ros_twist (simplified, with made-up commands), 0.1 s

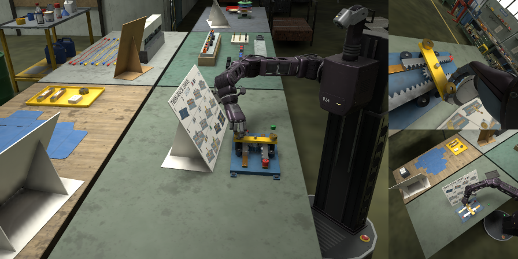R 598 -58 87, 0 1 -100, 21 98 1, 26, tips 13 20 105, 20 58 106, 5 58 105, -8 34 55, -18 33 50. Base. Camera 1407 856 739, -49 -74 -46, -83 56 -2

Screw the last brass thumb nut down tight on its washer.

twist: {linear: {x: 0.000, y: 0.000, z: 0.000}, angular: {x: 0.00, y: 0.00, z: 0.00}}
gripper: {position: 0.010}
thumb: {thumb_x: -0.001, thumb_y: 0.031, thumb_z: -0.009}
index: {index_x: -0.008, index_y: -0.024, index_z: -0.007}
middle: {middle_x: 0.000, middle_y: -0.020, middle_z: -0.006}
ring: {ring_x: 0.000, ring_y: 0.000, ring_z: 0.000}
little: {little_x: 0.000, little_y: 0.000, little_z: 0.000}
cmd_vel: {linear: {x: 0.000, y: 0.000}, angular: {z: 0.00}}
